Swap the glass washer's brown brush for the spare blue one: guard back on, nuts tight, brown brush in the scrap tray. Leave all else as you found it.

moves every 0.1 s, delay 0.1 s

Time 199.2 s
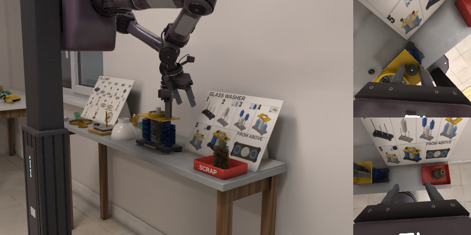C511 R512562636533590527564500423071e518469553 L493585688500600500483500401038e439479723

L499500500
hold
hold
hold
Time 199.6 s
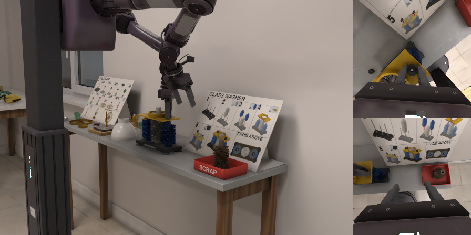C511 R512562636533590527564500423071e518469553 L493585688500600500483500401027e439479723

L499500500500512499500
L499500500500530499500e507488495
L499500500500543500500
L498499500500547500500
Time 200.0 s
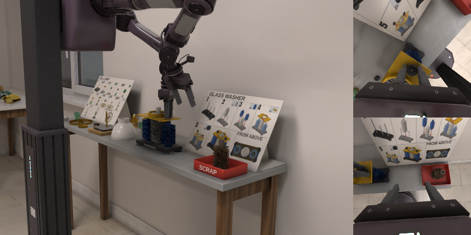C511 R512562636533590527564500423071e518469553 L494585688500600500450500414030e441475722

L498499500500547500500
L498499500500545500500
L498499501500545499500
L499499501500545499500
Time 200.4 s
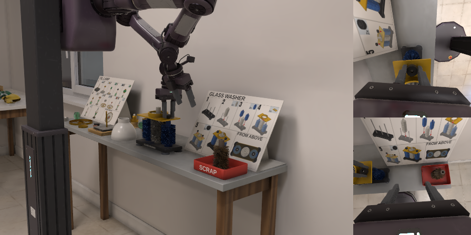C511 R512562636533590527564500423071e518469553 L493585688500600500406500465029e443469719

L499499500500534500500
L499499500500516500500
hold
hold
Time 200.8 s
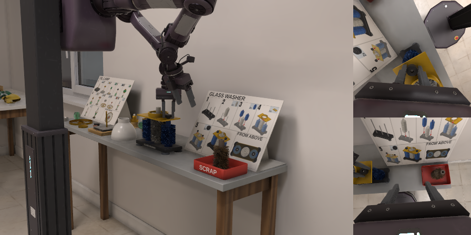C511 R512562636533590527564500423071e518469553 L493585688500600500400500494029e445466718

L499499501500501500510
hold
hold
hold
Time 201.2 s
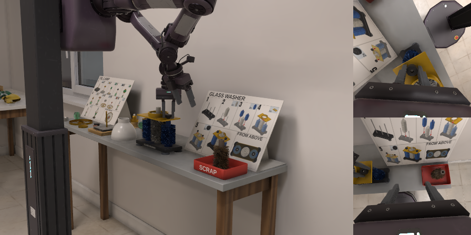C511 R512562636533590527564500423071e518469553 L493585688500600500400500495039e445466718

L498497500500498500500
L498489500500491500500
L499484500500482500500
L499489500500470500500
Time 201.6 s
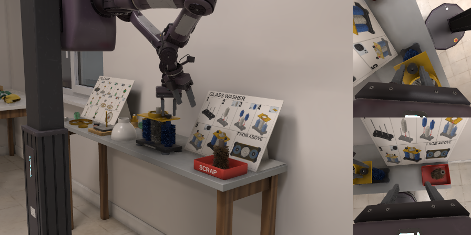C511 R512562636533590527564500423071e518469553 L493581688500600500402500480039e444465719

L498496500500459500500
L498500500500454500500
L499500500500454500500
L499500500500454500500
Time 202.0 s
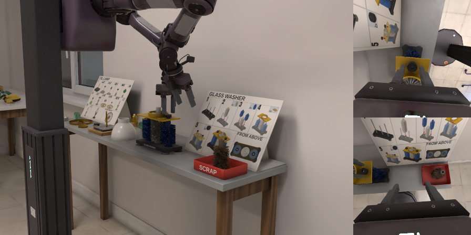C511 R512562636533590527564500423071e518469553 L493580688500600500436499423039e441471723

L498501500501457500500
L498509500501468500500
L498515500500480499500
L498510500500490499500
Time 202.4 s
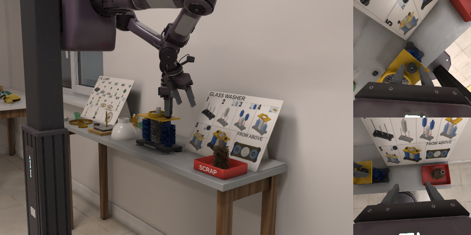C511 R512562636533590527564500423071e518469553 L493584688500600500481500402039e439478723

hold
L499499500
L499499500500501500479
hold
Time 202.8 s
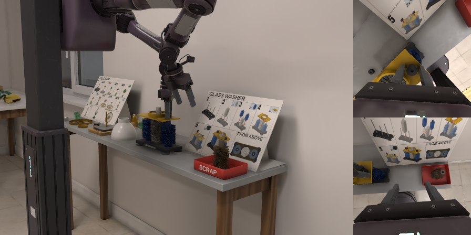C511 R512562636533590527564500423071e518469553 L493585688500600500483500401039e439478723

hold
hold
hold
hold
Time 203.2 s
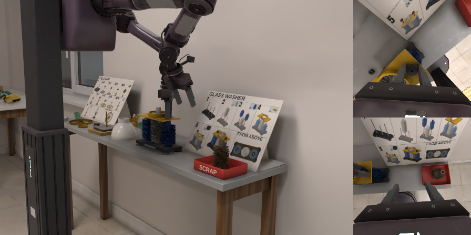C511 R512562636533590527564500423071e518469553 L493585688500600500483500401027e439478723

hold
hold
L498499500500504500500
L499499500500520500500
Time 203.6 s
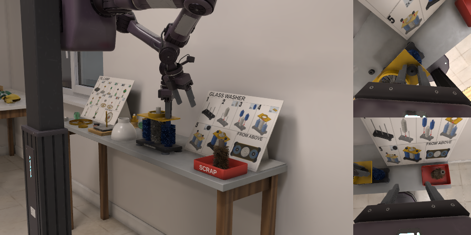C511 R512562636533590527564500423071e518469553 L493585688500600500481500402027e440478723

L499499500500537500500
L498499500500546500500
L498499500500547500500
L498499500500546500500e508484491
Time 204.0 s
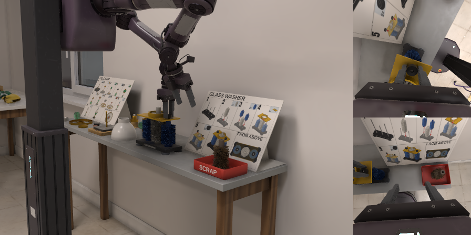C511 R512562636533590527564500423071e518469553 L493585688500600500429500430029e442473721

L499499500500545500500
L499499500500545500500
L499499500500541499500
L499499501500525499500
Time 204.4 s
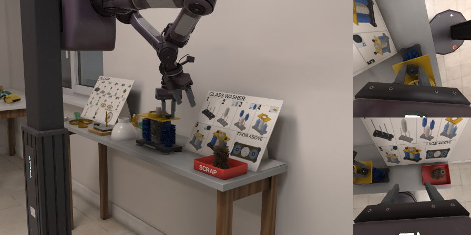C511 R512562636533590527564500423071e518468553 L493585688500600500401500487030e445466718

L499499501500509500500
Le499504500
hold
hold
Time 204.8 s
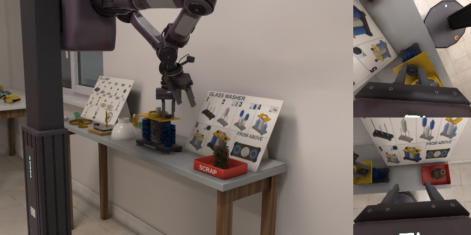C511 R512562636533590527564500423071e518469553 L493585688500600500400500494029e445467718

L499499500500501500510
hold
hold
hold
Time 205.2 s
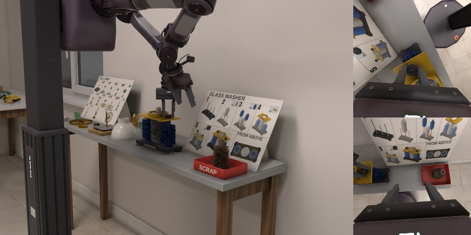C511 R512562636533590527564500423071e518469553 L493585688500600500400500494034e445467718

hold
hold
L498497500
L498487500
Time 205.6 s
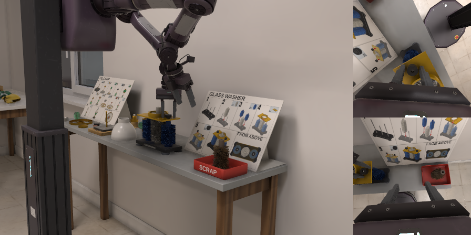C511 R512562636533590527564500423071e518469553 L493584688500600500400500495039e445466718

L499476500
L498467501
L498466500500495500500
L498480500500476500500
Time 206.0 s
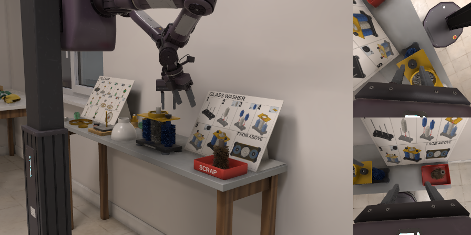C511 R512562636533590527564500423071e518469553 L493572688500600500400500492039e442458721

L499494500500457500500
L499500500500450500500
L499500501500450500500
L498500500500449500500
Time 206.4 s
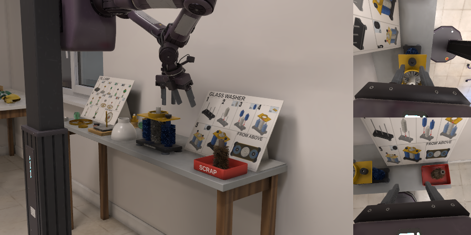C511 R512562636533590527564500423071e518469553 L494570688500600500430500429039e440464724

L497499500500449500500
L498499500500450500500
L499500500500449500500
L499500500500449500500e498513501
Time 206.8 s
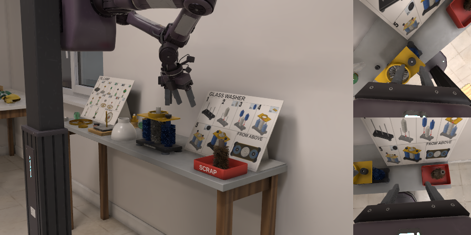C511 R512562636533590527564500423071e518469553 L493570688500600500501500400039e438471726

L498499500501450500500
L498499500501450500500
L498500500500449500500e499504500
L499500500500449499500
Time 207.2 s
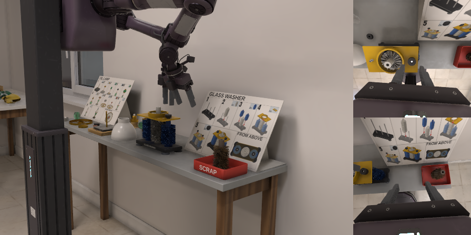C511 R512562636533590527564500423071e518469553 L493570688499600500572500430039e437475727

L498499504500453499500e500497501
L491500520500465500500e493494509
L486500535500477500500
L484501542500482500500
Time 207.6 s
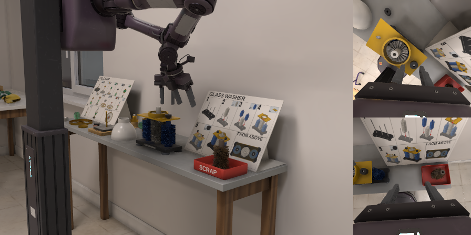C511 R512562636533590528564500423071e518468553 L491570696500600500598500479039e432474732

L484501544500483500503
L484501543500483500500
L484501542500483500500
L485500541500482500500
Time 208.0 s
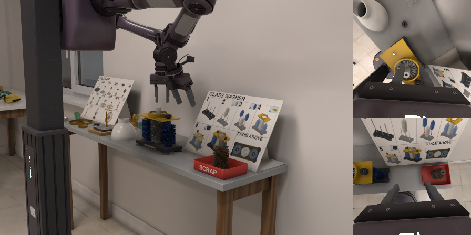C511 R512562636533590527564500423071e518468553 L484571716500600500600500506042e420474741

L485500542500482500500
L484501543500483500500
L484503542500483500500
L484508542500483500500e486502506
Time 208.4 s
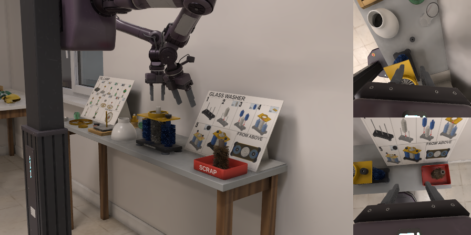C511 R512562636533590527564500423071e518468553 L477572735500600500594500533042e410475746

L486517537500484500503e490505503
L490532524500489500500e499513498
L495544511501495500500
L498550503
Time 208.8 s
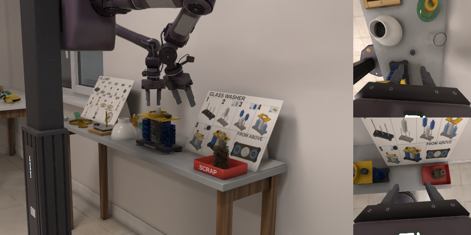C511 R512562636533590527564500423071e518469553 L473586746500600500587501549045e408480745

L499551500
L499551499
L499547499
L499537499
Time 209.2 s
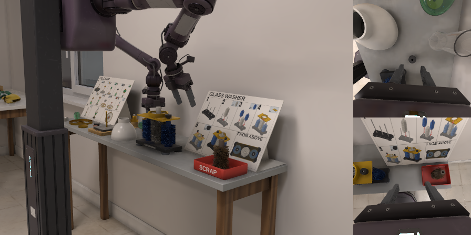C511 R512562636533590527564500423071e518469553 L473609747499600500587501549045e415493738

L499524499
L499511499
hold
hold
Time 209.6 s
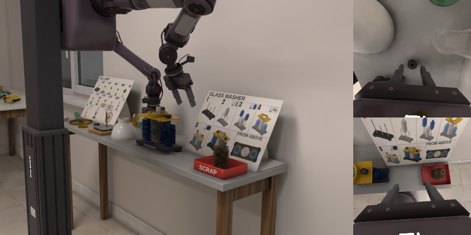C511 R512562636533590527564500423071e518469553 L473615746500600500587500549045e417498735

hold
L499507501
L498515502
L498516501
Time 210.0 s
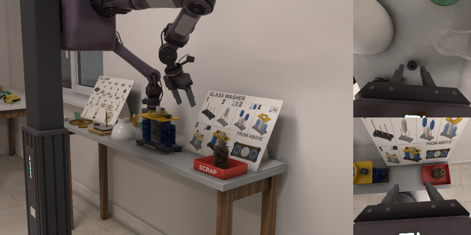C511 R512562636533590527564500423071e518469553 L473619747500600500587500549045e418500733

L498513500
L499507499
hold
hold
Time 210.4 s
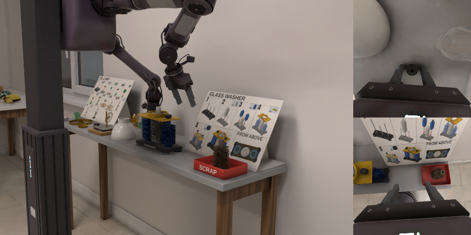C511 R512562636533590527564500423071e518469553 L473623747500600500587500549045e420503730

L498499500500500500473
hold
hold
hold
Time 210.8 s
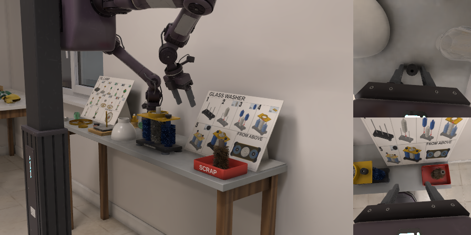C511 R512562636533590527564500423071e518469553 L473623747500600500587500549032e420503730

hold
hold
hold
hold
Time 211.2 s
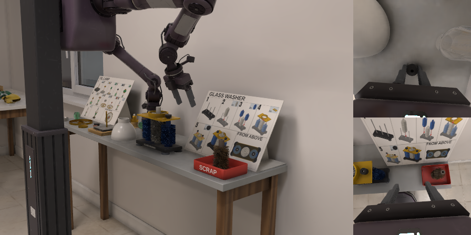C511 R512562636533590527564500423071e518469553 L473623747500600500587500549028e420503730

L499483500
L499466500
L498455500e486470524
L498450499e487469521
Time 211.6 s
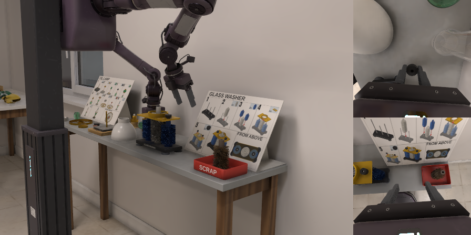C511 R512562636533590527564500423071e518468553 L473610747500600501587500549028e415494738

L498447500e487470518
L498447499e488472515
L499449495499497500500e489475512
L498452491499493500500
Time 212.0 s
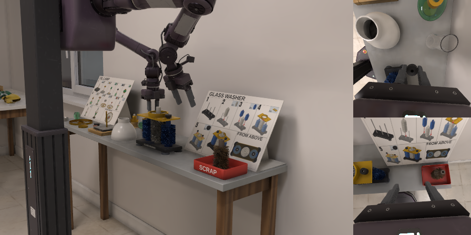C511 R512562636533590527564500423071e518469553 L473587746500600500586499550028e408481746

L497465485500488500500
L496480479500484501500
L496491476499483501500
L497496476499483500500
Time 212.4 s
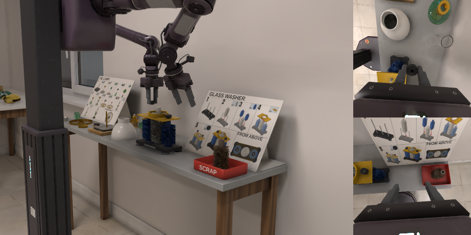C511 R512562636533590527564500423071e518469553 L472577738500600500573500568028e404478747

L497498476500482500500
L496498477500482500500
L496498476500483500500
L496498477500483500500
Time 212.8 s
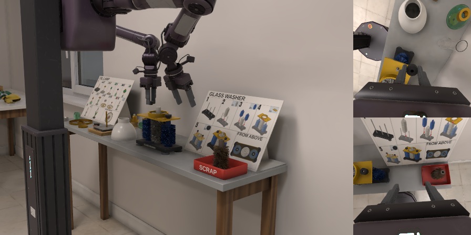C511 R512562636533590527564500423071e518469553 L471576728500600500552500585028e404481747

L497498477500482500500e506499498
L497499478499483500500e509495498
L497503482499487500500e508500497
L497507488500492500500e505505497
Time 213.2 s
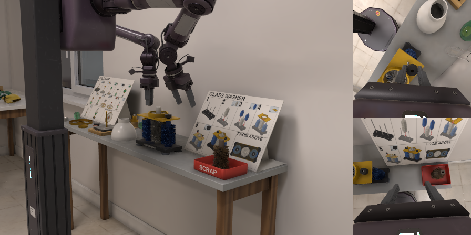C511 R512562636533590527564500423071e518469553 L470576718500600500529500596028e407481746

L498508495500496500500
L498506499
L498505500
L499504500
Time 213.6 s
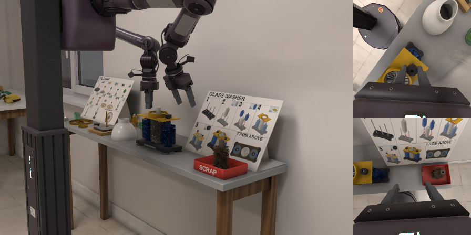C511 R512562636533590527564500423071e518468553 L470579717500600500526500597028e407483745

hold
hold
hold
L498500500
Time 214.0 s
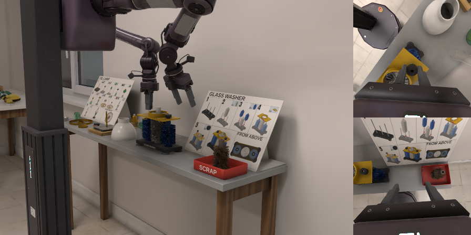C511 R512562636533590527564500423071e518468553 L470580717500600500526500597028e408483745

L498501500
L498502500
L499503500
L499503500
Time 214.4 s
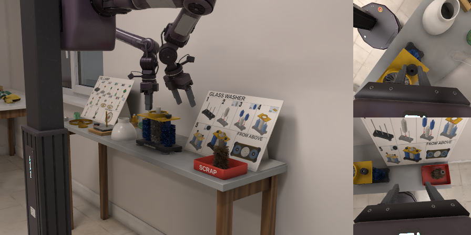C511 R512562636533590527564500423071e518468553 L470581717500600500526500597028e408484745

L499503500
L499503499
L499503499
L499503500
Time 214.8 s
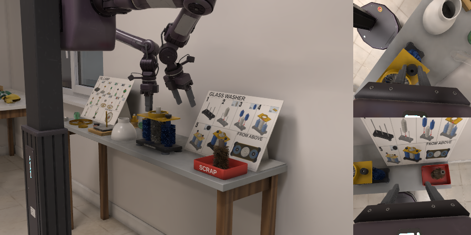C511 R512562636533590527564500423071e518468553 L470583717500600500526500597028e408484745

L499503500
L498503500
L499499500
hold
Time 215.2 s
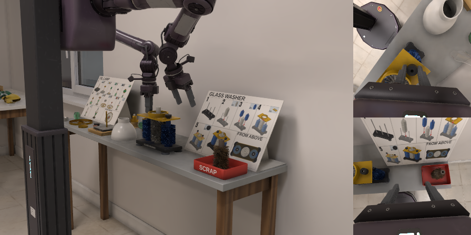C511 R512562636533590527564500423071e518468553 L470584717500600500526500597028e408485744

hold
hold
hold
hold
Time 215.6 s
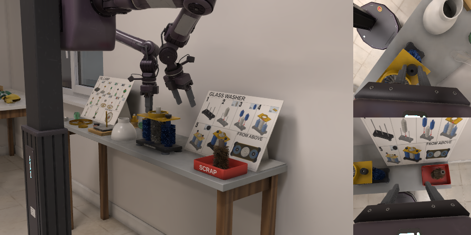C511 R512562636533590527564500423071e518468553 L470584717500600500526500597028e408485745

L499499500500503500500
L499499500500522500500
L499499500500542499500
L499499500500550499500
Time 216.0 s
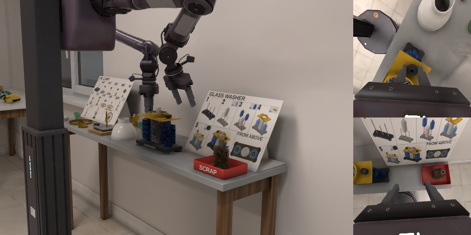C511 R512562636533590527564500423071e518468553 L470584717500600500556500583028e409483745

L499499500500551500500e508486500
L499499500500552500500
L499499500500552500500
L499499500500551500500
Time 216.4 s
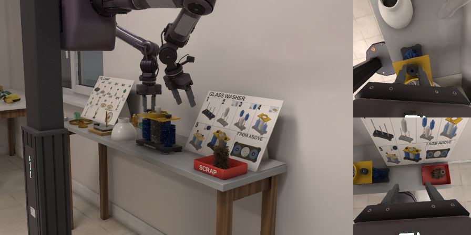C511 R512562636533590527564500423071e518469553 L470584717500600500599500517028e412478745

L499499500500551499500e509487498
L499499500500552499500
L499499500500552500500
L499499500500551500500
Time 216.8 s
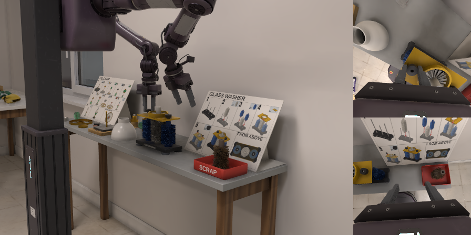C511 R512562636533590527564500423071e518469553 L470584717500600500581500441028e415472744

L499499500500551500500
L499499500500552500500e506493497
L499499500500552500500e502500499
L499499500500552500500
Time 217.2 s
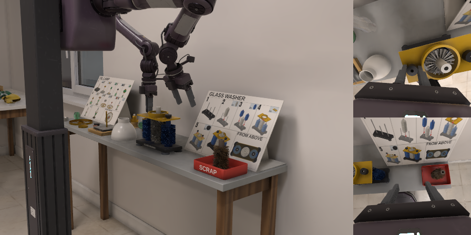C511 R512562636533590527564500423071e518469553 L470584717500600500514500401028e417469743

L499499500500551500500e501500499
L499499500500551500500e499504500
L499499500500551500500e500503500
L499499500500552500500
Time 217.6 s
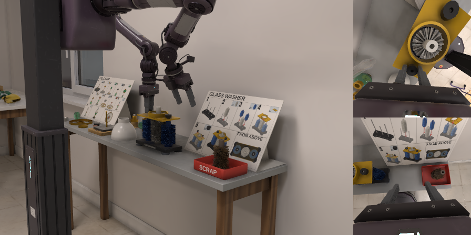C511 R512562636533590527564500423071e518469553 L470584717500600500439500421028e417469743

L499499500500552500500e503497498
L499499500500552500500
L499499500500548500500
L499499500500529500500
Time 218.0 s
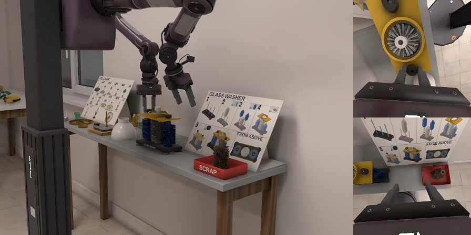C511 R512562636533590527564500423071e518468553 L470584717500600500401500486028e419466742

L499499500500510500500
hold
hold
L500499500500499500510
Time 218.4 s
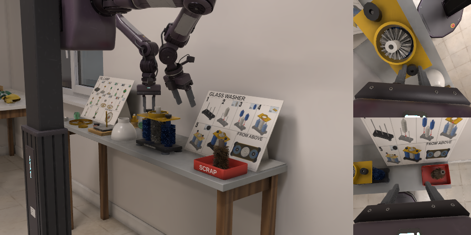C511 R512562636533590527564500423071e518468553 L470584717500600500400500495028e419465742

hold
hold
hold
L498499500500499500500
